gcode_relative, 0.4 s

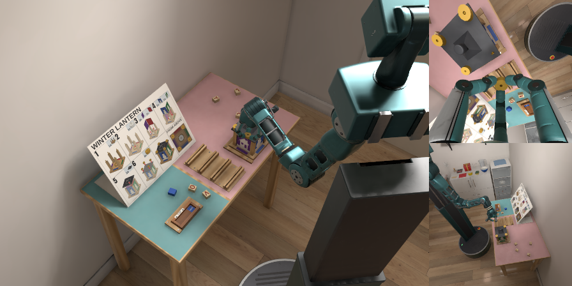R 466 177 197, 6 7 -100, -96 28 -4, 19, tips 0 -17 152, 16 9 152, -16 9 152. Base. Camera -589 433 1469, 62 -7 -78, -10 -99 1

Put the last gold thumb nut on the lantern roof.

G91 G1 X30.0 Y-30.6 Z-10.7 A-3.2 B4.1 C17.3 S4.5
